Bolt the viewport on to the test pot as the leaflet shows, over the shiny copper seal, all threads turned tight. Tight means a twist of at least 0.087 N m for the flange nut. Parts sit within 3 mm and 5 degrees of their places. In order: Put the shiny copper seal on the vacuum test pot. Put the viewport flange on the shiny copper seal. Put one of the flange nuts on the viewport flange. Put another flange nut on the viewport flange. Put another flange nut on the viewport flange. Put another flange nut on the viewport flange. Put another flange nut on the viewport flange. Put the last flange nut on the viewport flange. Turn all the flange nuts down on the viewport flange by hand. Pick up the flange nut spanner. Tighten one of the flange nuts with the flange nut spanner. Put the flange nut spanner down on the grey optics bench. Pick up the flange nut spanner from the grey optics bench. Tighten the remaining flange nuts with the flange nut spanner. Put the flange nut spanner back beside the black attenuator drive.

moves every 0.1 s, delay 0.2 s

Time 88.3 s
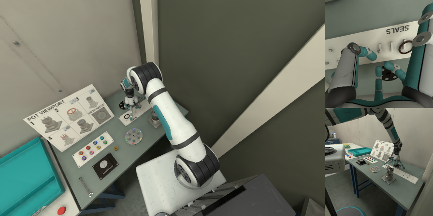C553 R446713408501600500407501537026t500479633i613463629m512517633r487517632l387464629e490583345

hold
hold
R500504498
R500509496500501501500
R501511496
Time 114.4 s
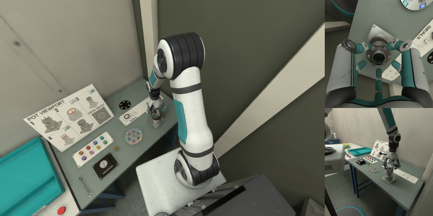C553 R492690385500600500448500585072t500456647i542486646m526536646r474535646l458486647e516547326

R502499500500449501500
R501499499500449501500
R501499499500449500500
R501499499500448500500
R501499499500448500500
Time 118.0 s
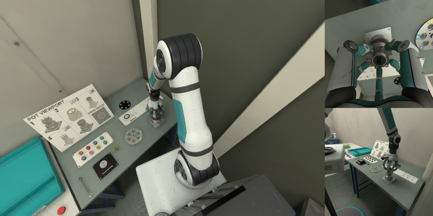C553 R492692386500600501417500556058t500462646i535486645m523527645r481532646l462494646e515549328

R502503499501553500500m492500499r503494498
R501503501501553500500
R500503501500553500500m496496499r497497500l502498500
R501503499499553501500t500506498i495502499m501500501r496499501l506492500
R501503498500553500500t500504499i497504500m497500500r499495500l509495499
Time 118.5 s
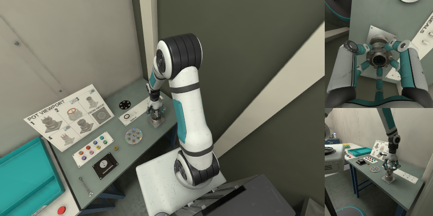C553 R492692386501600501490499600059t500460647i536486646m524528645r481530645l464494645e515549328

R501503498500553500500m493501499r503493498l509500498
R502503500501553500500r503497498l504500499
R502503501501553500500i496508499m494495498r498497500l503498500
R501503500500552500500i494505498m501497500l504493500
R501503499500553501500t500506498i497503499m502499500r495498501l510492498
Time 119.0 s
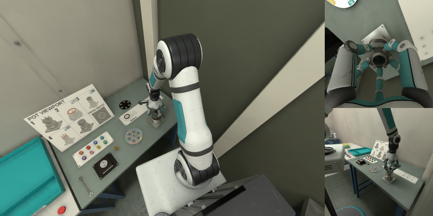C553 R492692386501600500583499556058t500460647i535487646m523528645r480530645l463495645e515549328

R501503499500553500500t500501499m495501499r501493498l511499497
R501503498500553500500i499505500m490501499r505494498l505502499
R503503499500553500500i499509499m489498498r503497499l502501500
R503503499501553500500t500505499i496510498m496495499r498498501l502495501
R501503500501551500500i496504499m500497500r496498501l507490500
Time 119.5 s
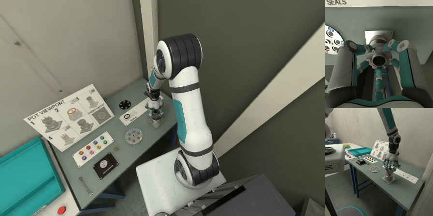C553 R492692386500600500596500472060t500461646i536483646m525529646r480532645l465492645e515549328

R500503501500535500500t500502500i497501500m497500500r500494499l511496498
R500503499499515500500
Ri498503499r505495498
Rt500502500i496504499m489499499l506500499
Ri496505499
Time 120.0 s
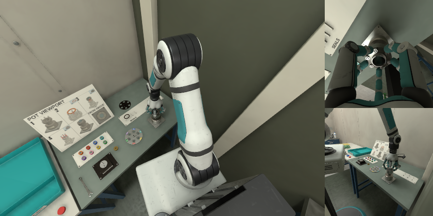C553 R492692386500600500556500417058t500466645i533487645m528526645r478532646l464490645e515549328

Rm490497498r504497499l506499500
R502502498t500501500i498504500m494497499r503498500l504499500
R502498497i499501500m498499500r501499500l501500500
R501495497500498499500t500499500i501500500m500501500r499500500l500500499
R501493498500486500500m500501500r500501500l499500500
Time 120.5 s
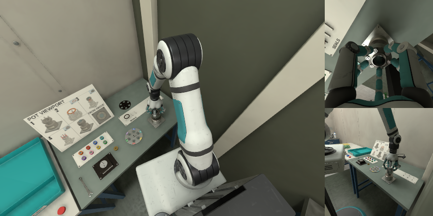C553 R492692386500600500555500417058t500466645i533487646m528527646r478532646l465490646e515549328

R501493498500473500500t500498500i501500500m500502500r500501500l498500500
R502496499500461500500t500496500i503499500m500503500r498503500l496499500
R501498500500452500500t500493500i506499500m499506500r496504500l494498500
R501499500500449500500t500493501i506500501m498506500r497503500l495498501
R501499500500449500500i505500501l497498501
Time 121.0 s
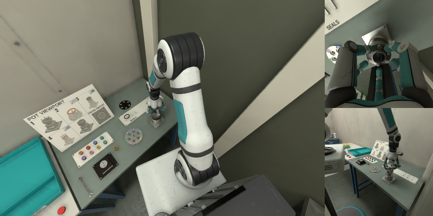C553 R492690385501600500587499451063t500462645i536486646m529529646r477533646l463489645e516547326

R501499500500449501500
R501499500500449501500m499502500
R501499499500449500500
R501499499500449500500
R501500499500448500500
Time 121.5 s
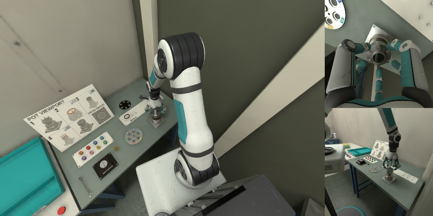C553 R492690386500600500590500544071t500457646i541486647m526535646r475536646l459487646e516547326

R502500500500448500500
R501499500499449500500
R501499500499449500500
R501499499500449500500
R501499499500449500500
